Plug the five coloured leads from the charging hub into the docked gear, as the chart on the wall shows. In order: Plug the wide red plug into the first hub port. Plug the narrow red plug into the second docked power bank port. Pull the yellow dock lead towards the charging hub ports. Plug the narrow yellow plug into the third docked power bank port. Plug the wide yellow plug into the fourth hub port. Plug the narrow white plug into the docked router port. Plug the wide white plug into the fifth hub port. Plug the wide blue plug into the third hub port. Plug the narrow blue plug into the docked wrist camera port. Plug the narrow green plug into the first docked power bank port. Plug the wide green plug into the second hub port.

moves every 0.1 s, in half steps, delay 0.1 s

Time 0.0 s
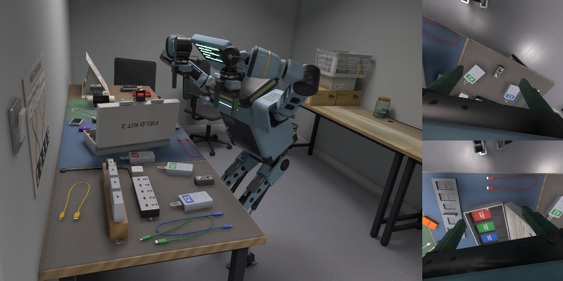C520 R470590654500600499556499417110e448558724 L521589572500600500556500417110e597550572

hold
E501491
E502471
E504450
E504445
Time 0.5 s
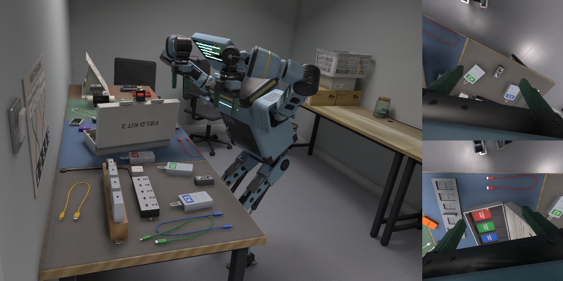C520 R470590654500600500556499417110e448558724 L521589572500600500556500417110e597550572

E503460
hold
hold
hold
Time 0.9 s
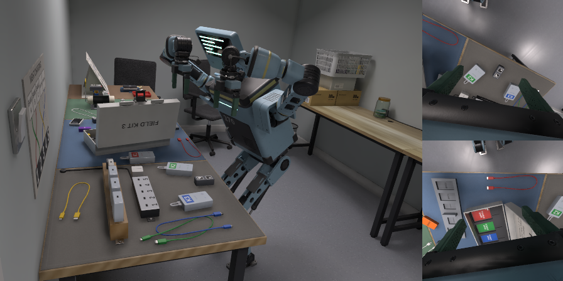C520 R470590654500600500556499417110e448558724 L521589572500600500556500417110e597550572

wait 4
L498500499
L497502498498500503500
L492504494497498505500
L488504490494498508500
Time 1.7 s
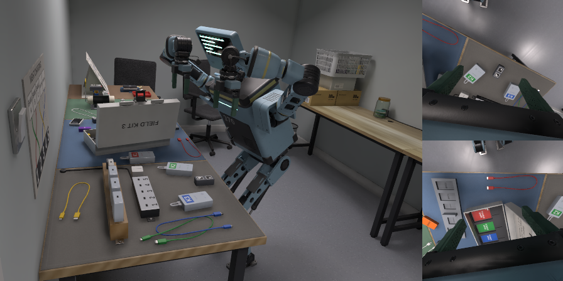C520 R470590654500600500556499417110e448558724 L521589571500600499556500417110e597550571

L483506486492496512500
L481506485491496513500
L476506482489496517500e511498502
L471506478488498521500e512498503
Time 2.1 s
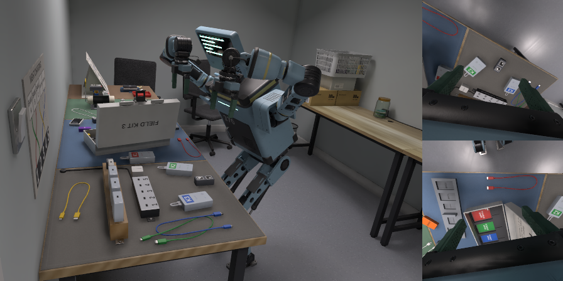C520 R470590654500600500556499417110e448558724 L518590569492599494558500419110e598551571

L469504475487498523500e513502502
L467502474486498524500e512504501
L463498473484500528500e514504500
L459494475482502531500e514504500
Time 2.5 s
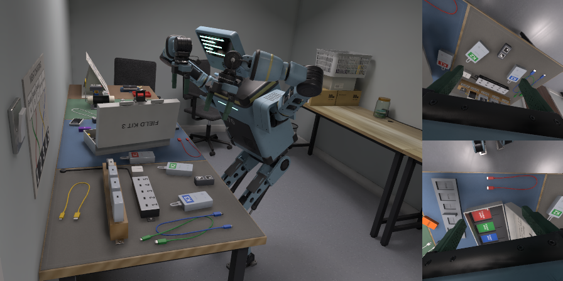C520 R470590654500600500556499417110e448558724 L511591563476596484560502420110e600551572

L458492477482502531500e516504501
L456488480482504534500e516504501
L453482484481508536500e520506499
L456476490482512538500e520508499
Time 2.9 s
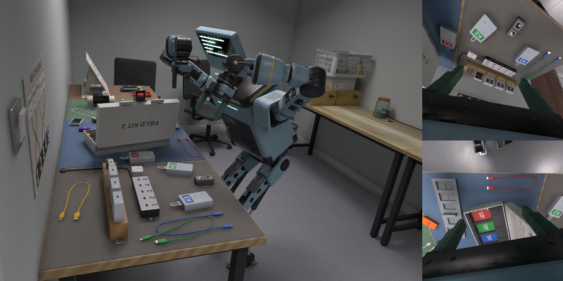C520 R470590654500600500556499417110e448558724 L501590558454584472557504418110e604551572

L456472497482516538500e522508500
L458470506484518539500e520508499
L460468514486522539500e520510499
L464468522487524537500e520510499
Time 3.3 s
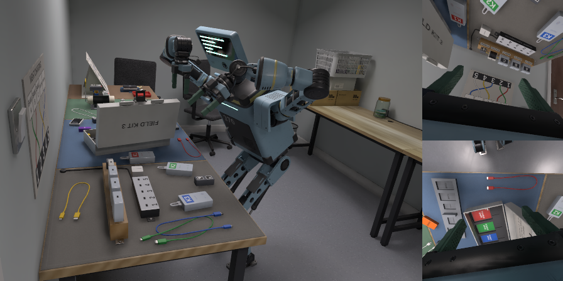C520 R470590654500600500556499417110e448558724 L492584557429563469546507411110e608553572

L469470525489524538500e518512498
L474470528495526537500e518512495
L482474531498528535500e516514494
L487476534501530534500e515514496
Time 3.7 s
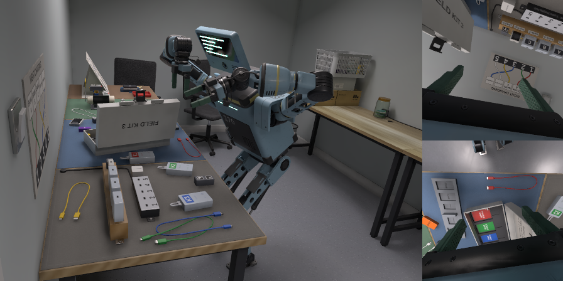C520 R470590654500600499556499417110e448558724 L484577562410538480526511404110e611555571

L495480537503532531500e513516494
L503486543503534528500e512516493
L511490548504536527500e512516493
L518496553505540522500e511512495
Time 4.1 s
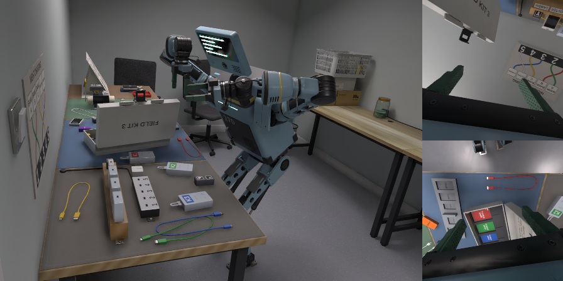C520 R470590654500600499556499417110e448558724 L483573571401516503499515401110e614558570

L527498556506542521500e511514495
L537506560506542516500e511516495
L544510560506542513500e511514495
L551514560508544510500e508512496
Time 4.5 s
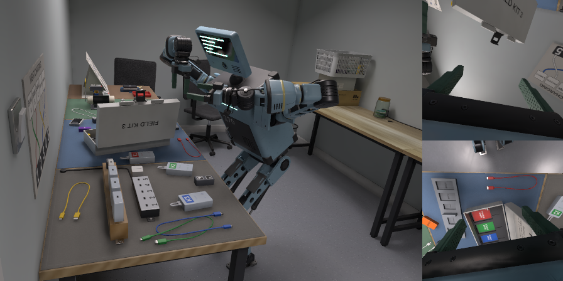C520 R470590654500600500556499417110e448558724 L489573583406500533467516407110e617561569

L557518559507546507500
L563520556507546504500
L568522552505546503500
L572524547506544502500
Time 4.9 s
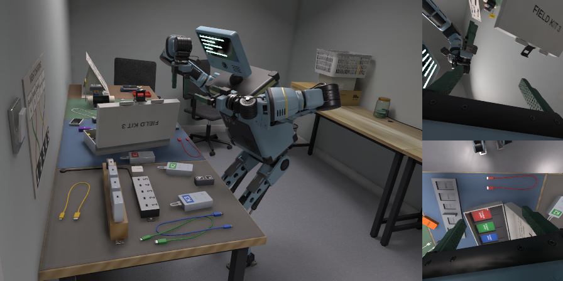C520 R470590654500600499556499417110e448558724 L501577596422492563437518424110e619564568

L573524541506542499500
L574524537507542497500
L574524532505540496500
L573522527505538496500e503504499
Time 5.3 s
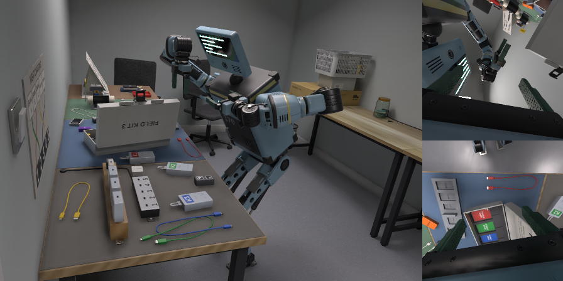C520 R470590654500600499556499417110e448558724 L517582606446489584416521449110e621568567

L571520523505536496500
L566520517503534495500
L562518512503532495500
L555514508502528494500
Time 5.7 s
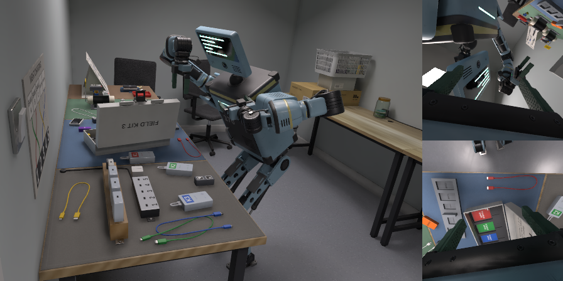C520 R470590654500600499556499417110e448558724 L533587611470487595407526474110e622570567

L549512506502524494500
L544512505503522495500
L538510504502518497500
L531508501501514496500
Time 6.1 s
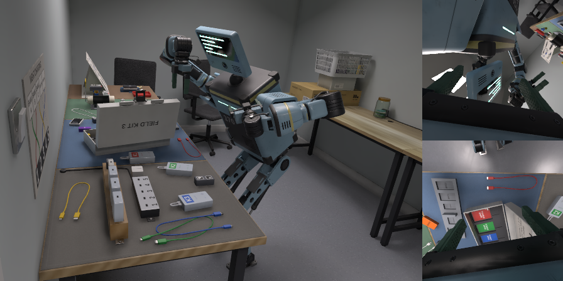C520 R470590654500600499556499417110e448558724 L544590613488485598405530493110e623571566

L523504501501512498500
L514502500501508498500
L507502500
L503502499500502500500
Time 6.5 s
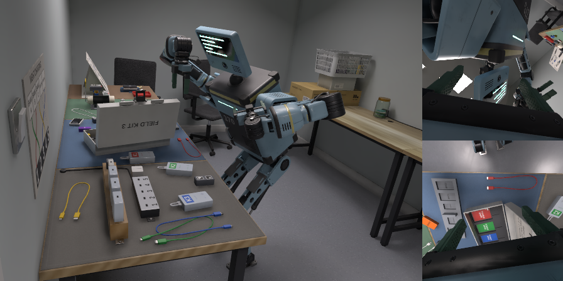C520 R470590654500600500556499417110e448558724 L550591613496484599405532502110e623571566

hold
hold
Le504508498
Le514534493
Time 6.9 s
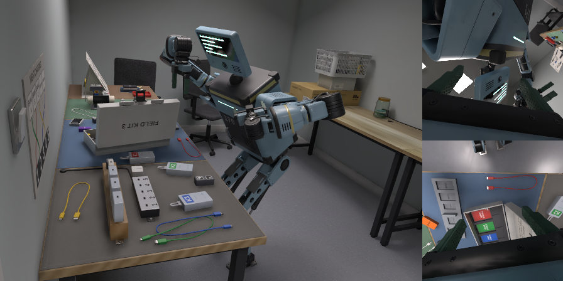C520 R470590654500600500556499417110e448558724 L550591613497485599405532502110e623572566

Le520560487
Le522572485
Le518574488
L500500500e511570491
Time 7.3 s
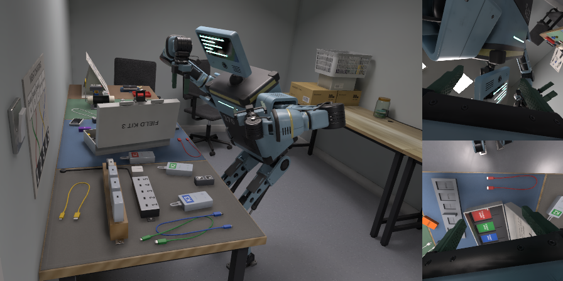C520 R470590654500600499556499417110e448558724 L550591613497484599405532502110e627583564

Le507564493
Le503552495
Le502538497
hold
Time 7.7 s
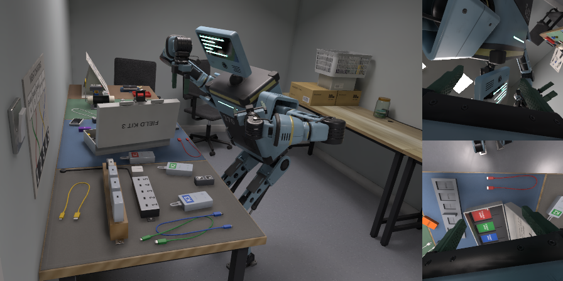C520 R470590654500600499556499417110e448558724 L550591613497484599405532502110e628597562

Le501514498
hold
Le499510497
hold
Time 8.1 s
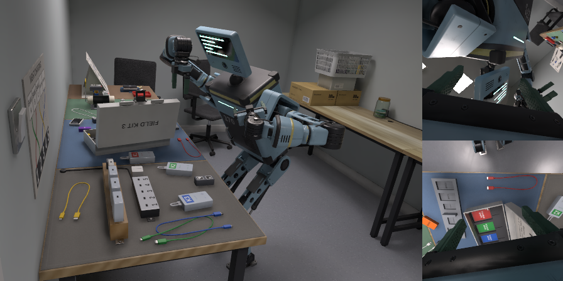C520 R470590654500600500556499417110e448558724 L550591613497484599405532503110e629600562

hold
Re498500499 Le500508500
hold
hold
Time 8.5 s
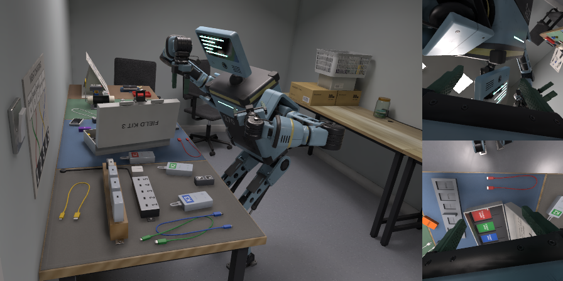C520 R470590654500600499556499417110e448558724 L550591613497484599405532502110e629601562

hold
hold
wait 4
Le499502497
hold
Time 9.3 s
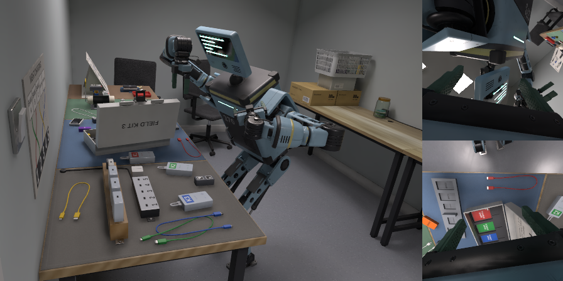C520 R470590654500600500556499417110e448558724 L550591613497484599405532502110e628602562

hold
hold
R498520506500500500460 L483512501488498499460
R494540513499504502460 L462526503477496502460
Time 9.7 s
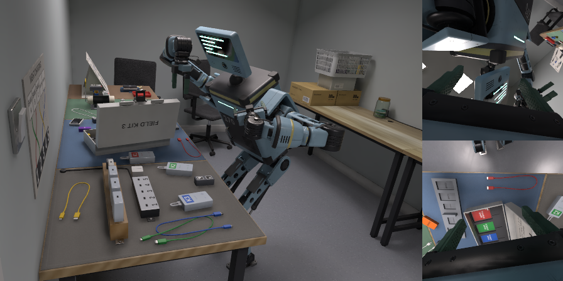C520 R470591654500600499556499417110e448559724 L550591613497485599405533502109e628602562

R486552524497520505460 L443536503465494503460
R481556536493540510460 L431540502455492504460
R483554537490556515460e494502553 L428538503453492505460
R488550528489564517470e495504537 L436532503456492505471
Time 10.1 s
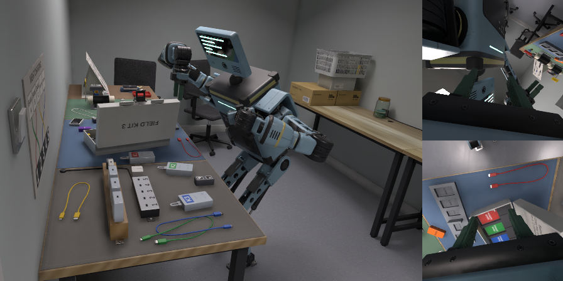C520 R467602660494600497537499407053e445563731 L537599614493514599405529489051e617612557

R493550517490570515500e493512514 L444530501456492505500
R497552508491572513500 L447530501457494503500
R502554501496574514500 L448530502460494502500
R509556494500574514500e499508451 L453528502460494502500
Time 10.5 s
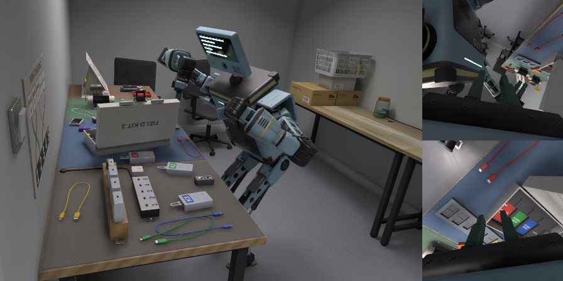C520 R466614663481598497485494401030e444564736 L524606614488544589405521477030e600616553

R513558487504572512500e500514431 L458526501460494502500
R515562481508568513500e509508422 L458526501462496503500
R517564478513566513500e522502409 L463528502465496503500
R519566474516562515500 L467528500466496501500
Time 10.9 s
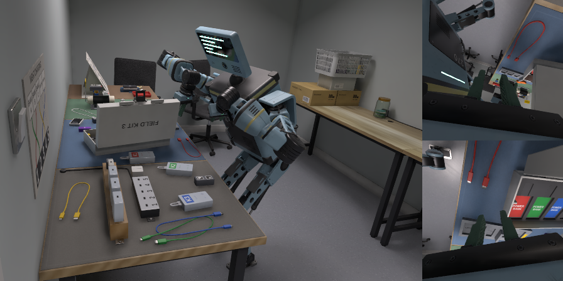C520 R469627660474595514437494422030e445565722 L514612614485568572406512469030e587613551

R518566476518558519500 L471528500466498501500
R516566479518552519500e539514408 L476528501467498502500
R510550485514538514500e531512434 L484526502473498501500
R504530493508522510500e518512462 L493522500480498501500
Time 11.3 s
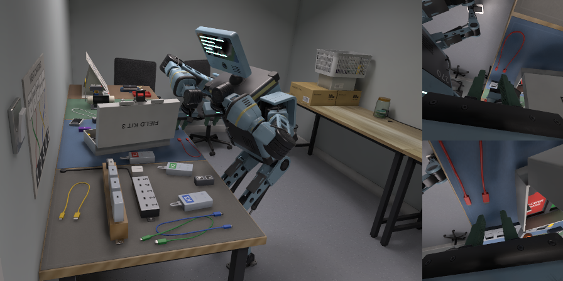C520 R472641655472588539412493454030e452568700 L509618614483583553406503465030e577610552

R501514498 L497512501490498501500
R502504501500502500500
L500500500
R500500500
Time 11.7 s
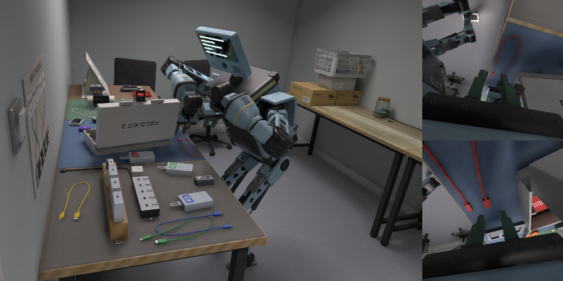C520 R473644655473586543409491460030e455569695 L508621615482587547407500464030e575609552

R500506500
R502534508501502498500
R504560515502504497500
R502556511
R499534504499502497500
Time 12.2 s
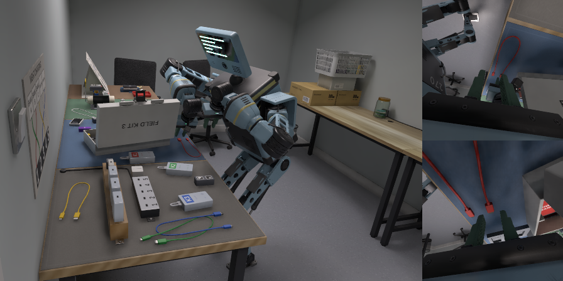C520 R473651657475586544408493461030e453573695 L508621615482587547407500464030e575609552

R502514501
R500504500
hold
hold
hold
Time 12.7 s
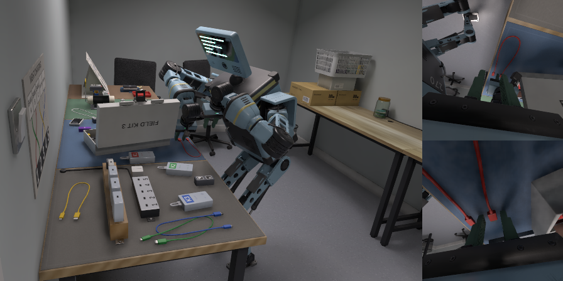C520 R473655657476586544408494462030e452576694 L508621615482587547407500464030e575609552

R500504500500500500470
hold
hold
hold
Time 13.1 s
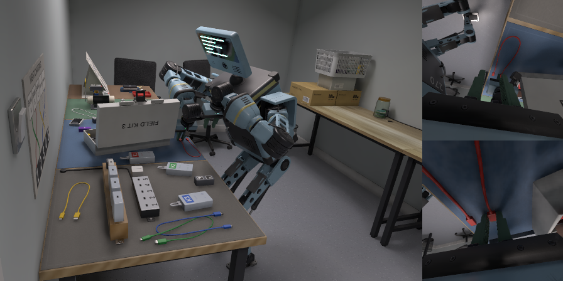C520 R474655657476586545408494462015e452576694 L508621615482587547407500464030e575609552

R498500503497500501500 L497504505500502500500
R501490524488500499500 L486516529503504499500
R507478548481502497500 L476528554507508497500
R507474562474504488500e464468598 L475532560509510497500
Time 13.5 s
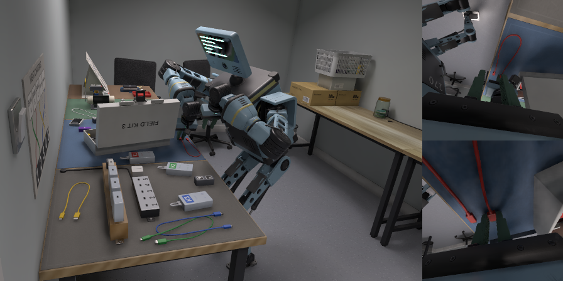C520 R474654661476589539408492463015e451575697 L506623618484586549406501466030e572610552

R506476564474504481500 L477530552508508498500
R501480549476502475500 L481524543506506499500
R497486534479502470500 L485520538506504499500
R493490522483502467500 L484518535
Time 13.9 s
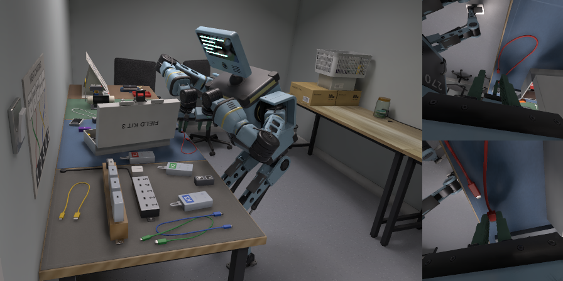C520 R475649673492597522406500465015e442571721 L501629630488583554404504472030e563615555

R491490513483504467500 L483518532
R487490506483504467500 L482518534500502500500
R484492499485504468500 L479520539500500500500
R478490486487502472500 L474526547497498501500
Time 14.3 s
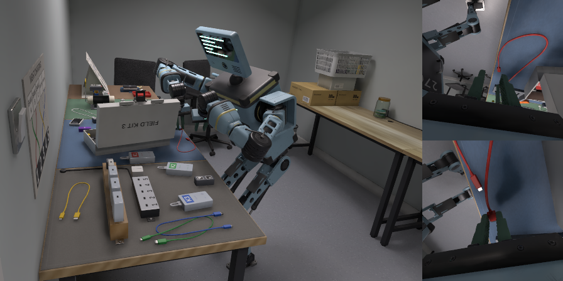C520 R472647675517598509408519467015e437578740 L497633637489583555404505473030e556617558

R470488473488502478500e497518512 L467532557494496501500
R462488460494502487500 L459538569493492503500
R459488454 L458542575492492504500
R473490465 L468530556493494503500
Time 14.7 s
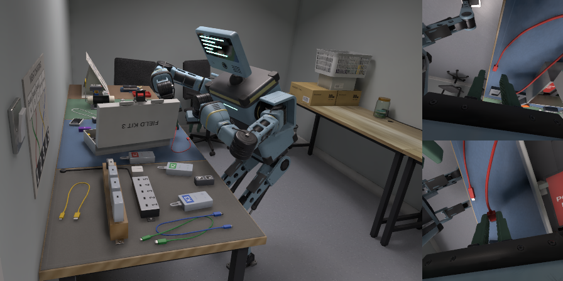C520 R465644668531595503411530467015e436583743 L490641651486585551405503469030e544619565

R485492483 L481516533496496502500
R491494492 L488510521e483494511
R492496494 L491512521499498502500e481520521
R492496494 L490510522496498502500e475592556
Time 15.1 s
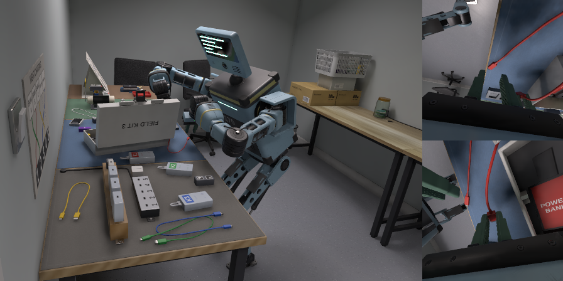C520 R462642664530595503410530467015e436583739 L485645658484586548406500467030e536620570

R492496494 L490508515497496501500e481618569
Le493570543
L498502499
hold
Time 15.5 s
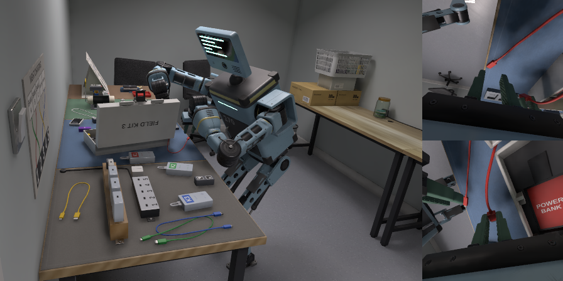C520 R460642663530595503410530467015e436583738 L484646661483587546406500465030e532637581

hold
R500500500 L499504504502512501500
L499508509501526503500
L499510512501530503500
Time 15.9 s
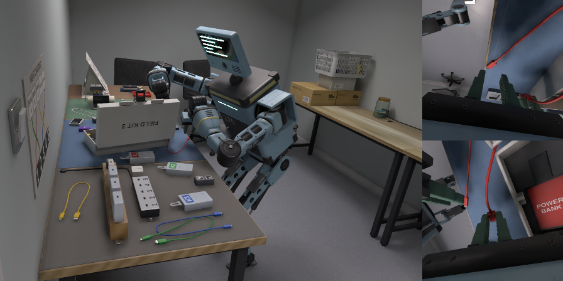C520 R460642663530595503410529467015e436583738 L484647662485587548404499471030e532637582

L499510509499528502500
L499510509500528500500
L499510509501530503500
L499510509501530503500
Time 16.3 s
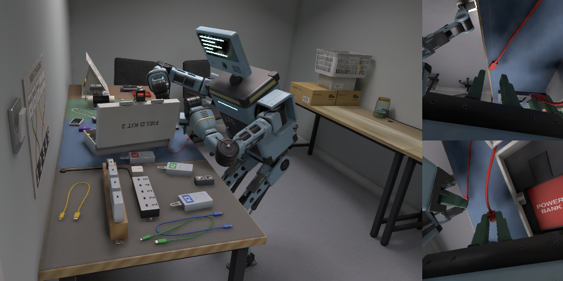C520 R460642663530595503410529467015e436583738 L483649664495587550400498493030e530638584

L499512509499526502500
L500520507500516500500
L501528503
L501530498
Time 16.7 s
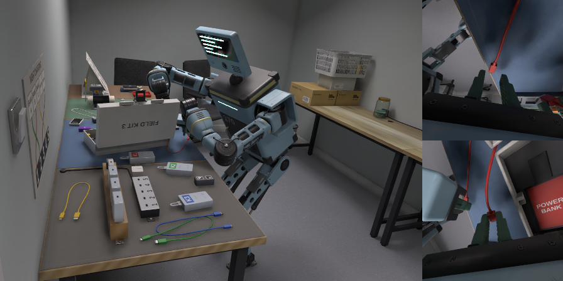C520 R460642663530595503410529467015e436583738 L483653666502586550400497509030e528638586

L499526497
L500514500
hold
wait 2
L499508502499500502470
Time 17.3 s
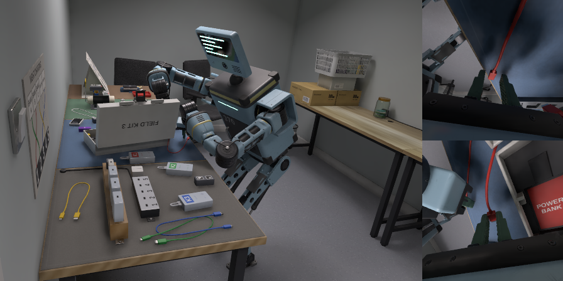C520 R460642663530595503410529467015e436583738 L484656665502586551400497509030e530641586

hold
hold
L494506501
R497498501 L496504499
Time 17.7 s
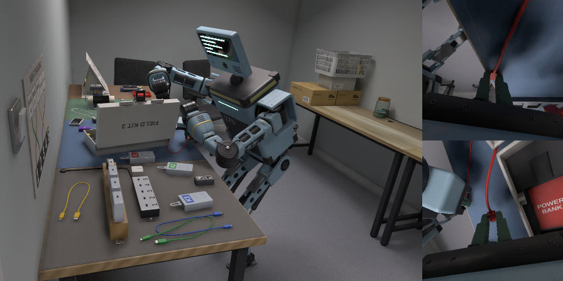C520 R461642663530595503410529467015e436583738 L484656665502586550401497510011e530641586

R497480501 L506486494
R495460497499502502500 L515462484
R492446494497508508500 L525436459496500507500
R488438492497516515500e515454510 L529422431487502516500
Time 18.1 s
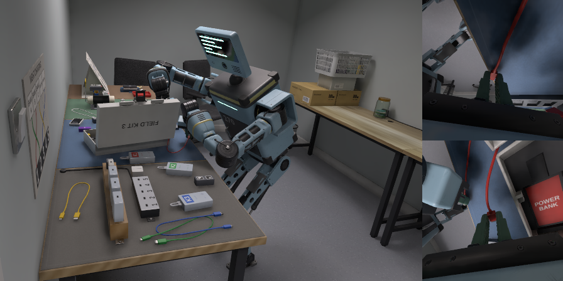C520 R460637663530595502410529467015e436581738 L485652664502586550400497509011e530639584

R483436489495526523500 L527420412478506529500e527428437
R480440487492530526500 L520424408470508538500e538410432
R477442487488532526500e510474514 L511426404462510540500e541396434
R474444485485534526500e503494509 L501426405456512541500e546390444
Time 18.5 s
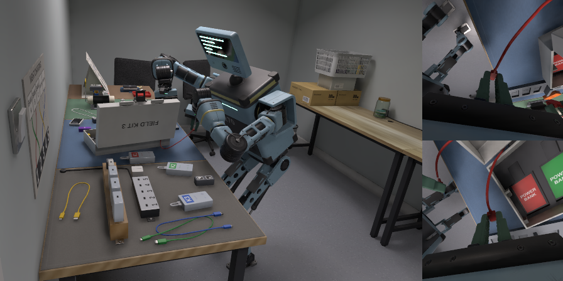C520 R456624661515599495402514482015e440571741 L491635646485592537403478514011e536624571

R472446481485536526500e501496506 L491430408453512538500e544404459
R473444480482536527500e504492501 L485430411452514536500e548408472
R472446477479536524500e501498498 L479432416449516531500e539418480
R468444476476536525500e499502494 L470428418444516530500e537422488
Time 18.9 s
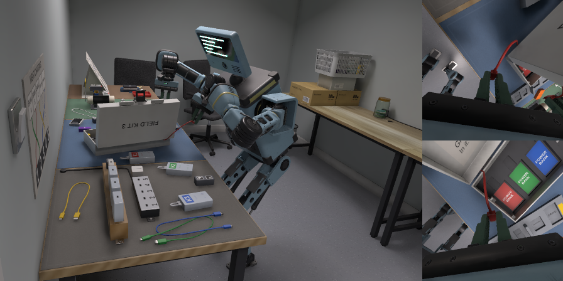C520 R451612657492598482401493509015e441569742 L490620626460591508415460535011e547602561

R464444474475536524500e503492495 L460428423444516527500e532426495
R464440471470538523500e504490493 L451426425441518524500e522440500
R462430470465540525500e503492492 L443418426440518522500e512454508
R460428469460540524500 L435414431439518520500e502462508
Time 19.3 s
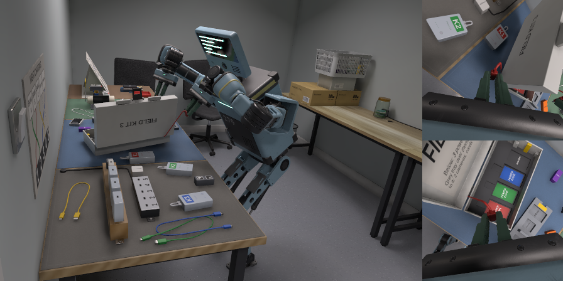C520 R443600651469590469410482539015e441568740 L481605608443579478430466562011e553587560

R457426464457538525500e503492488 L426412434440516515500e493462514
R455426463456536523500e500502478 L420412440445514514500e488464518
R457428464458532520500 L418414446459510511500e484466521
R458426465459528518500 L423414446473506508500e477478521
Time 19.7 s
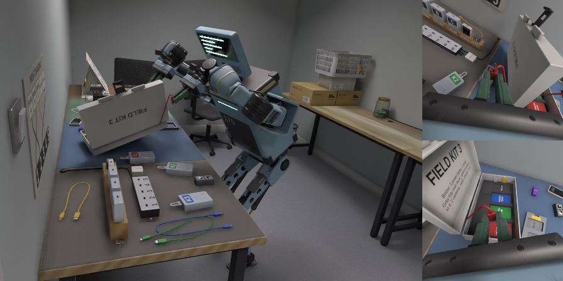C520 R434585643445572457428485568015e442567737 L465587594431559457442492581011e552579563

R460430469463524516500 L434418447487502506500e475486520
R464438474470518513500 L447428450497500505500
R473452482481510507500 L468448462
R483466489492504504500 L485468476
